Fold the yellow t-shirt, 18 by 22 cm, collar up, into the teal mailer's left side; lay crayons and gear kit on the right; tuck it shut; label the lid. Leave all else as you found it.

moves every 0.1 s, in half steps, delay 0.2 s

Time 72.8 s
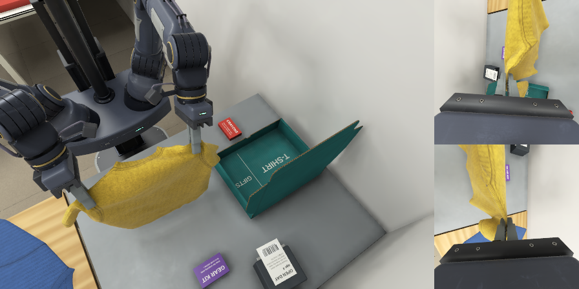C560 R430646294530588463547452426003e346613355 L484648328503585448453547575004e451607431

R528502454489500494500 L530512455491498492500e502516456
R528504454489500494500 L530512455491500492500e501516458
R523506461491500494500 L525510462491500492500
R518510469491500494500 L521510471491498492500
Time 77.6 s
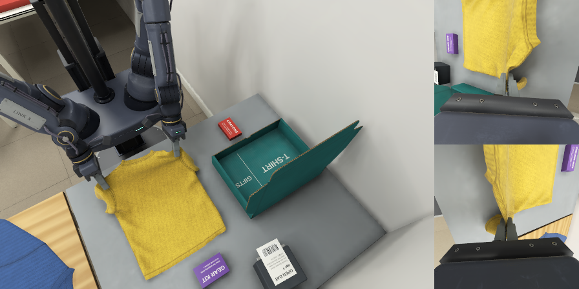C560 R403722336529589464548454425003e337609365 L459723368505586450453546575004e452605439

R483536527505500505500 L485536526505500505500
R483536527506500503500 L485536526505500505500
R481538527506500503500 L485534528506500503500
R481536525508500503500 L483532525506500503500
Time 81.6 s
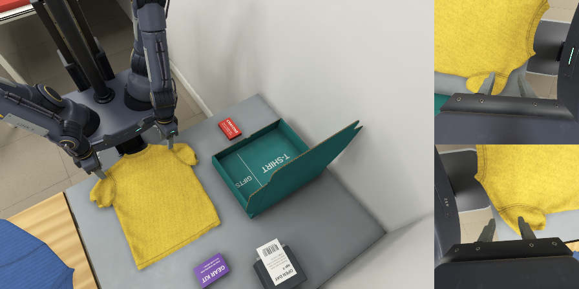C560 R390733356509599494547491412050e339611359 L447733388492598484441509580050e448606433

R512436478506524501500 L513436482507476497500
R515444474502528498500 L516444478504470499500
R518452469500534498504 L521452473502466500504
R518456465500538498500 L524456470500464502500
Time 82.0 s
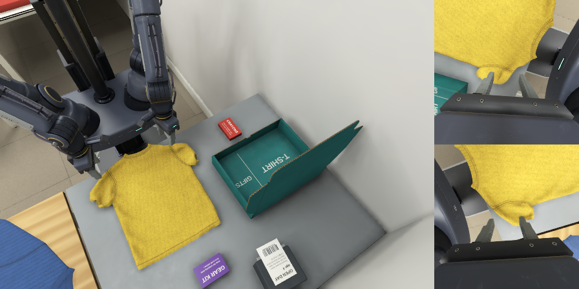C560 R393719351507600497531495405055e331609366 L450719384496599488428505569055e444603443

R518458465501538496500 L523456472498462502500
R518458465501538496500 L521456471498462502500
R518456465501536496503 L521458471498464502503
R518456465501536496500 L523458472498464502500e484498489
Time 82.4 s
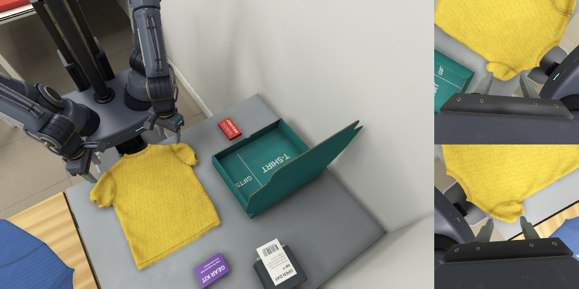C560 R397709343508600495504495400059e330608368 L455709377499599488412504547059e443603445

R516458466500538498500 L523456472500464502500e482498487
R517458464500538498500 L521456471500462502500
R519456463501538496504 L523456472498462502504
R518456465501536496500 L523456472498464502500
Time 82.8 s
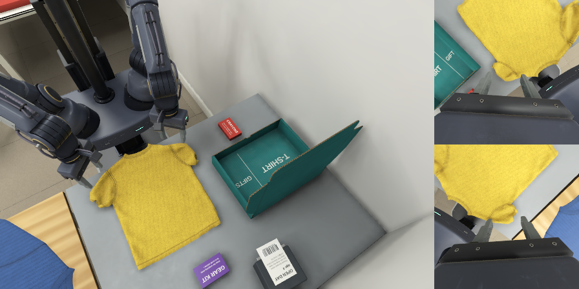C560 R401700335508599494476496403062e331608368 L460699371500599487402503521062e441603444

R518456465499536496500 L525456472500462502500
R518456465499538496500 L523458472500462502500
R518458467501536496504 L521458471498464502504
R518456467501536496500 L523456472498464502500
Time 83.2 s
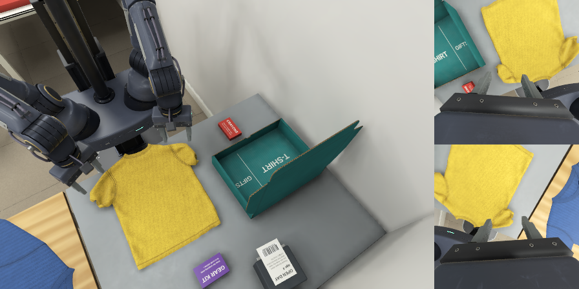C560 R405690327509599492450498414066e333609366 L465690364503599487400502492066e438603440

R516460468500534498500 L521460473500466502500
R510474479500522498500 L513476484500478500500
L505492497
hold
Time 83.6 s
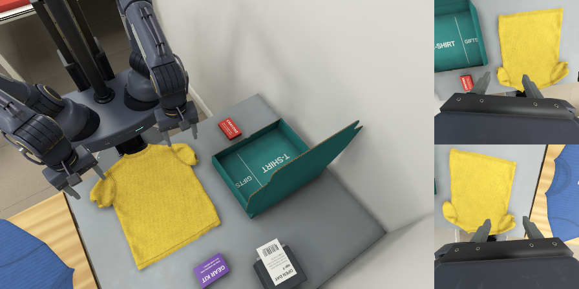C560 R409681319509599490428500431070e337609364 L470681357505599487406500465070e435604434

hold
R489518506500502502500 L483520469496500499500e482508466
R479536513502504502497 L469540436494498499497
R476542512504504503500 L461548424494496497500
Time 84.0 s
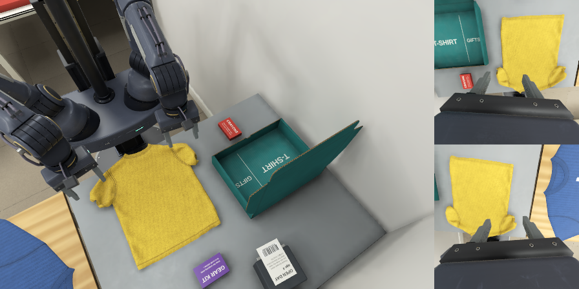C560 R409680318509599490426500433070e337609363 L471680357506599487408500462070e435604433

R475540514504504503500 L463546424494496497500
R475542514504506503500 L463548424492496497500
R475544514504506503500 L461548424492496497500
R477542514504504503497 L461546424492496499497
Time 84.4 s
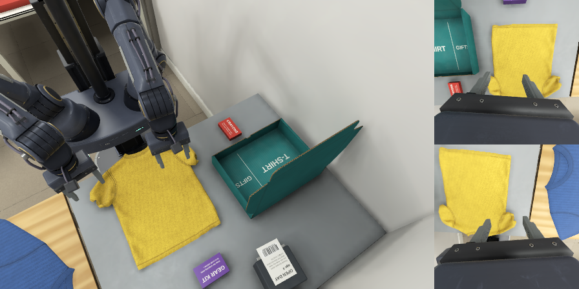C560 R405689321507599492424500435070e336609364 L464689342508598484408501460070e428608419

R477540514502504502495 L463546424494496499495
R475540514502506502500 L464546427494496497500
R475540514504506503500 L464546427492496497500
R477540514504506503500 L465546425492496497500e472554440
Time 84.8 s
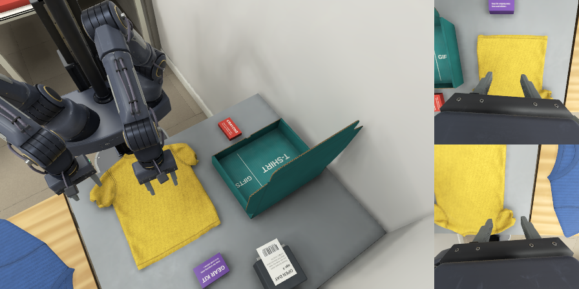C560 R400698323505600494421500438062e335609364 L456700324510598480410501457062e423616405

R477542516504504503497 L463546424492496499497e472560440
R477542516504504503500 L463546424492496499500
R477542514504506503500 L465546425492496497500
R477540512504506503500 L465546425494496497500
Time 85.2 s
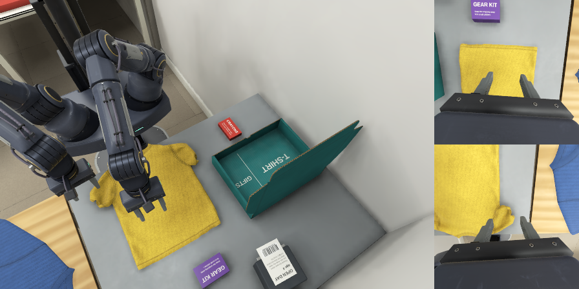C560 R394708326503600496419500441059e335610363 L448711307513596476411501454059e417628392

R477542514504504503497 L463546424494496497497
R477542516502504502500 L465546425492496497500
R479538515502506502500 L468542429492498499500
R488522510 L481526460
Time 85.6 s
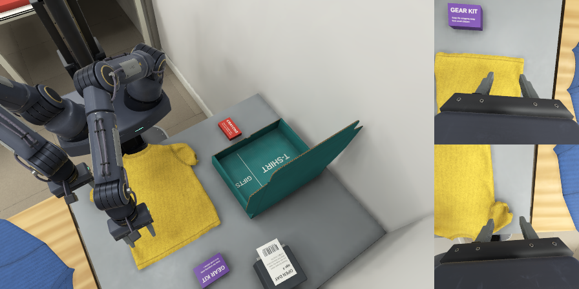C560 R389717328501600499417500445056e336611361 L440721290516595473413501451056e414643380

L494508487498500500500
hold
R500498502
hold
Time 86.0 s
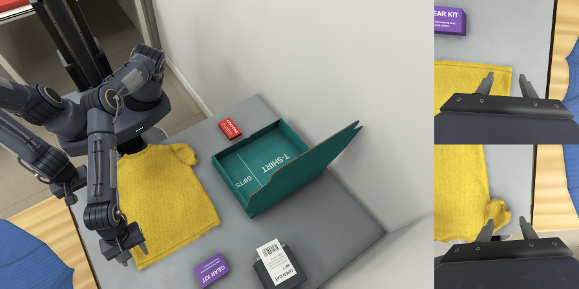C560 R386723330500600500415500447056e336611360 L435728280517594471413500450056e415656374

hold
R502498502 L501496504
R502498500
hold
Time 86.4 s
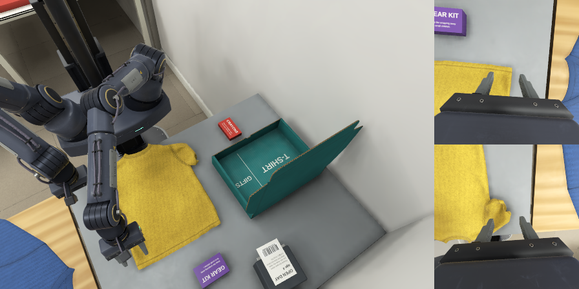C560 R386723330500600500415500447056e336611360 L435728280517594471413500450056e415656374

hold
hold
R498530510500500500495 L495526507500500500494
R493560517500500500490 L488554510498500500488
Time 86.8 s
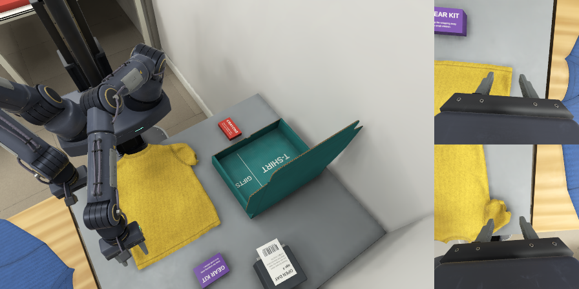C560 R386723330500600500415500447056e336611359 L435727280517594471413500450056e414655374

R491574519 L484566511
R493568519 L486558512
R496546513 L492538509
R499524506 L497518504
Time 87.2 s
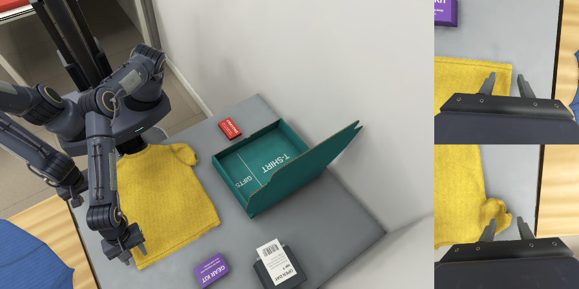C560 R385735332500600500415500447046e341614354 L432738282518594470413500450044e412657373

R500514502500500500500 L500508502
R500514502 L502508502
R500514500 L502508502
R500514502 L500508502
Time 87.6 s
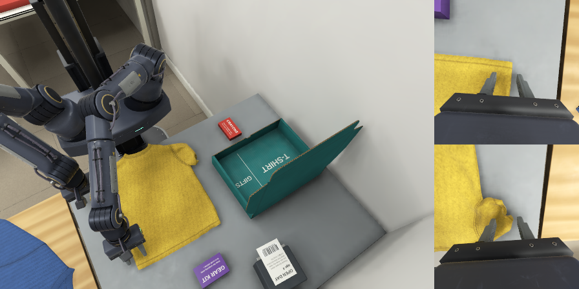C560 R385742334500600500415500447046e346616350 L432743282518594470413500450044e411660373

R502514502 L500508502
R502514502 L499508504
R502514502 L499508504
R500512502 L500506502
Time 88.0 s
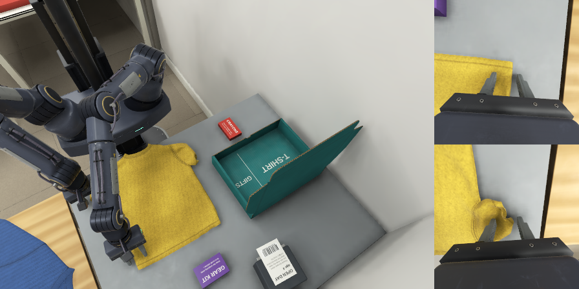C560 R385745333500600500415500447046e348618347 L432745282518594470413500450044e411661372

R500508502 L502504502
R500504502500500500500
hold
hold
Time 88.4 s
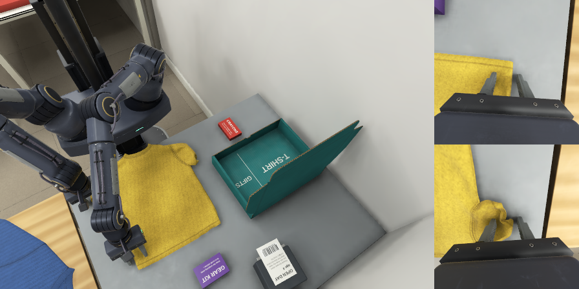C560 R385747333500600500415500447046e350619346 L432746283518594470413500450044e411662372

hold
R500504502500500502492 L502502502500500502493
hold
hold
hold
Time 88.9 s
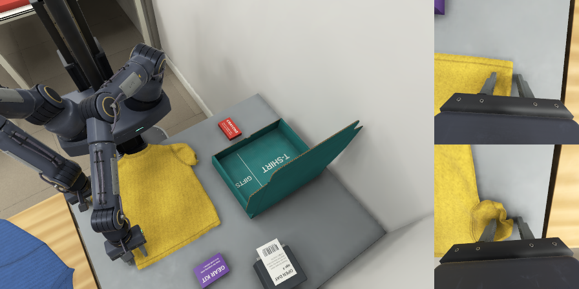C560 R385747333500600501415501447046e349619346 L432746283517594470413500450044e411662372

L500502502
hold
R498504502498500502490 L502502502500500500492
R501504504498500502490 L503502505
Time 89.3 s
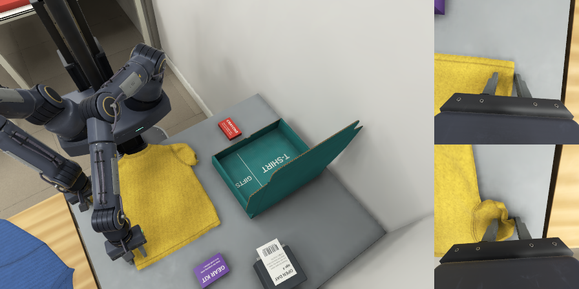C560 R385747334501600501416501447038e349619346 L432746283517594470413500450037e411662372

R503504505500500502490 L505502505500500500490
R505504507 L509502508500498500490
R507504507500500500490 L509502508500498502492
R509504508 L509502508
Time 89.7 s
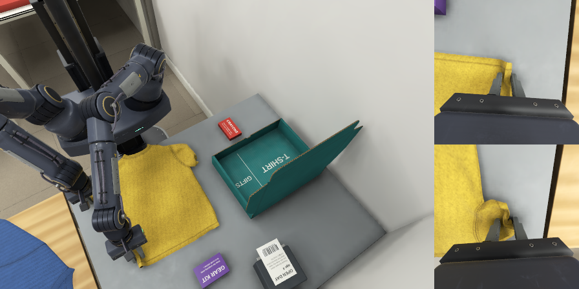C560 R386747334500600501415501447028e350619346 L432746283518594470413500450019e411661372

R509504508 L509502508500500500496
R507504507500500502491 L509502508
R507504507500500502491 L509502508500500500495
R505504507 L511502508
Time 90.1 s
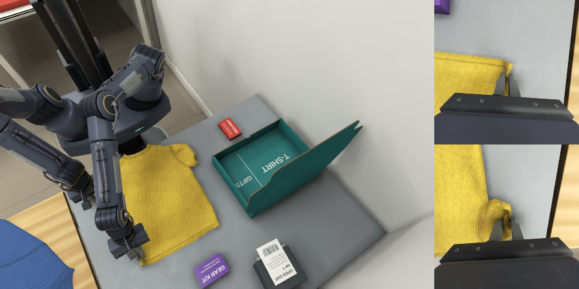C560 R387747335501600501415501447012e351619346 L434746284517594470414500449007e412660373

R507504507500500500495 L509502508
R507504507 L507502505
L505502505
L505502505
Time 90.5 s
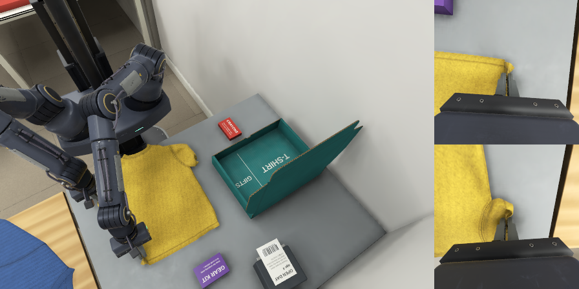C560 R389747336501600501415501447004e352619346 L435746285517594469414499449003e412659373

hold
hold
R507490507500500498500 L505496507500502502500
R512474510501500496500 L507490507499502504500
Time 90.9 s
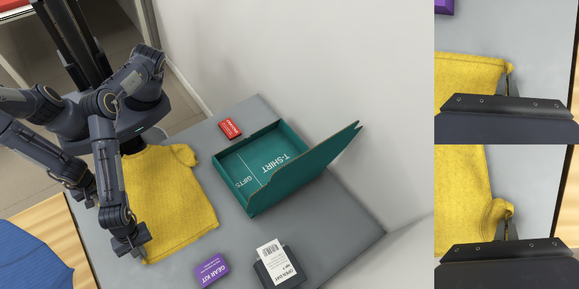C560 R389747336501600501415501447004e353619346 L436746285517594470414499449003e412659373

R514466511499500494500 L507484507497502506500
R514464511499500494500 L507484507497502506500
R514464511501500494500 L507484507497502506500e505484505
R514466511501500492500 L507484507497502506500e507484505
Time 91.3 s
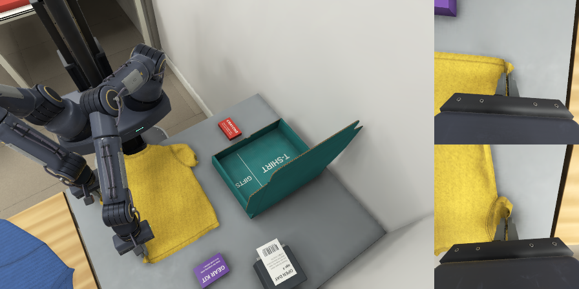C560 R391742337504600500416504447004e350617349 L437744286514594468413496451003e414656374

R522472514502500490500 L509486508495502505500
R529478517501500492500 L511490508495502505500
R531480518501500492500 L511492508497504508500
R533480520502498490500 L513490508496504509500
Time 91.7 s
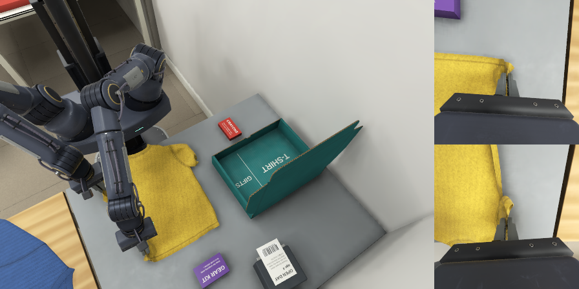C560 R395735340510599502416509447004e344614353 L439742287510593465413491452003e416651375

R531480520502498488500 L513490508495504507500
R531480520502500490500 L511490508495504507500
R531480520502500490500 L511492508497502508500
R531482518502500490500 L511492508497502508500
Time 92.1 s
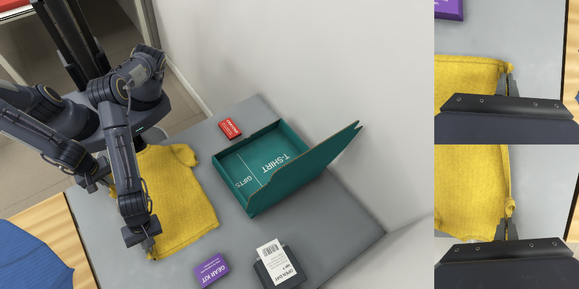C560 R402731343517598503417516446004e343613355 L441740288504593462412485455003e421647376

R520488512 L507494505497502506500
hold
R500498502
hold
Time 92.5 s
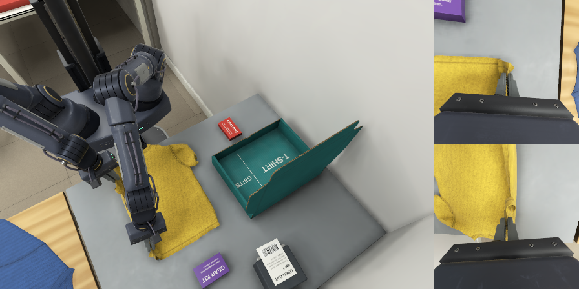C560 R407728346522597504418521447004e343613356 L443739289499592460412480457003e427644378

hold
hold
hold
L500500502
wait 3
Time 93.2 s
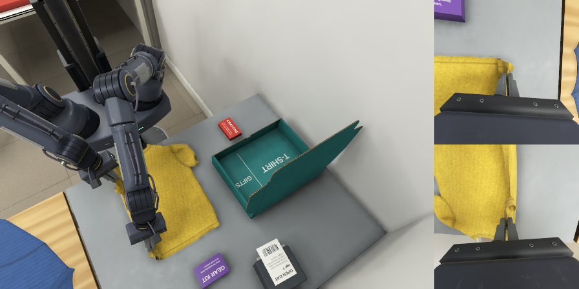C560 R407728346522597504418521447004e343613356 L443739289499592461412480457003e427644378

hold
R514504511501500496500 L505500505497502504500
R529508517499498494500 L511500508495502505500
R535510520499498494500 L513500508495502507500
R535510522499500494500 L511500508496504509500
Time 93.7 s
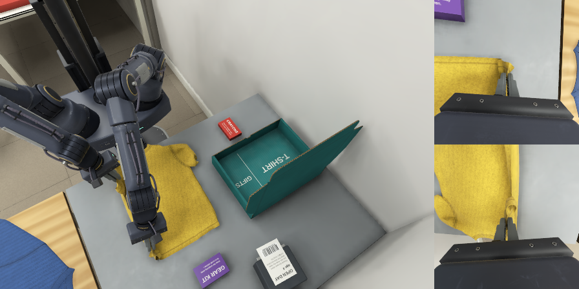C560 R409729347524597504418522447004e344613355 L444739290497591459412479458003e428644378

R535510522499500494500 L511502508496504509500
R535510520499500494500 L511500508495504507500
R535510520499500494500 L510502510495504507500
R533510520 L511502508497502508500
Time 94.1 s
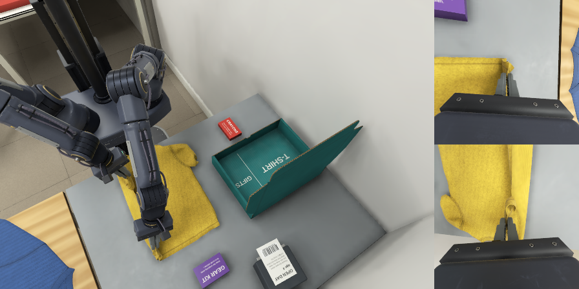C560 R417731352528596504420525446004e350614354 L446740291491590457412472461003e435642379

R527514517501498496500 L509502506497502508500
R524518514 L507504505497502506500
R522520514 L507506505495502503500
R522520514 L505504505497502504500
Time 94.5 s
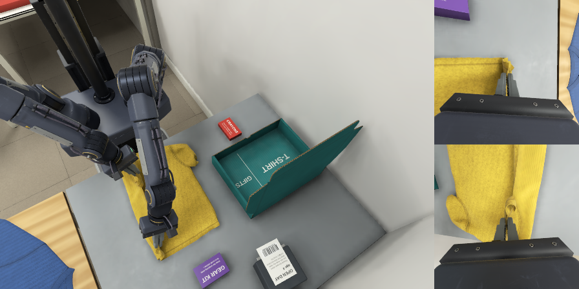C560 R423734355531595504421528445004e358615354 L448741292485588454413466463003e442642380

R522522514 L507504505497502506500
R522520514 L505504505497502506500
R522520514 L505506505497502506500
R520518514 L503504505497502506500
